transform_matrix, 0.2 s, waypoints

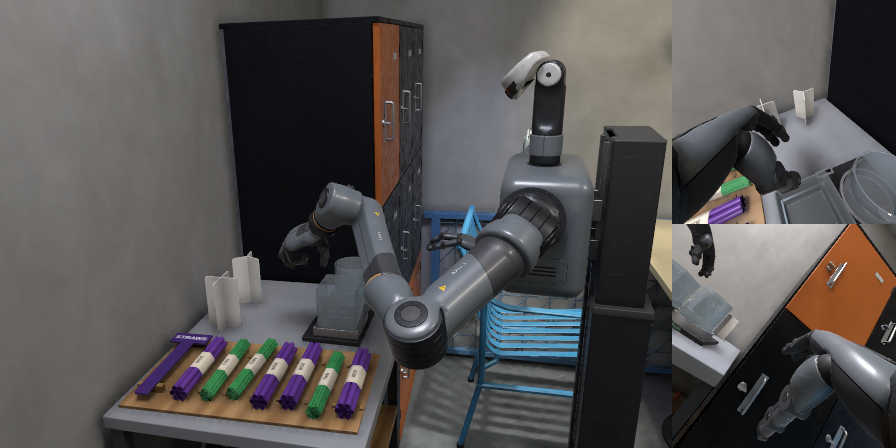R 292 -271 62, 78 1 -62, 62 0 78, 96, tips 17 -13 122, 29 106 123, 6 107 125, -18 107 121. L 547 104 183, 1 -42 -91, -100 -6 2, 50, tips 17 -16 124, 27 -80 125, 6 -85 125, -13 -41 67. Base. Camera 74 1252 663, 32 -90 -30, -95 -32 -4
right matrix: -0.012 0.620 0.785 0.292 1.000 0.002 0.013 -0.271 0.007 0.785 -0.620 0.062; gripper: 0.096; thumb: 0.017 -0.013 0.122; index: 0.029 0.106 0.123; middle: 0.006 0.107 0.125; ring: -0.018 0.107 0.121
left matrix: 0.063 -0.998 0.007 0.547 -0.905 -0.060 -0.422 0.104 0.421 0.020 -0.907 0.183; gripper: 0.050; thumb: 0.017 -0.016 0.124; index: 0.027 -0.080 0.125; middle: 0.006 -0.085 0.125; ring: -0.013 -0.041 0.067
base: 0.000 0.000 0.000

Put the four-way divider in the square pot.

right matrix: -0.012 0.620 0.785 0.292 1.000 0.002 0.014 -0.271 0.007 0.785 -0.620 0.062
left matrix: 0.060 -0.998 0.011 0.579 -0.931 -0.060 -0.361 0.111 0.361 0.011 -0.933 0.183; gripper: 0.031; thumb: 0.017 -0.026 0.124; index: 0.026 -0.068 0.125; middle: 0.006 -0.073 0.125
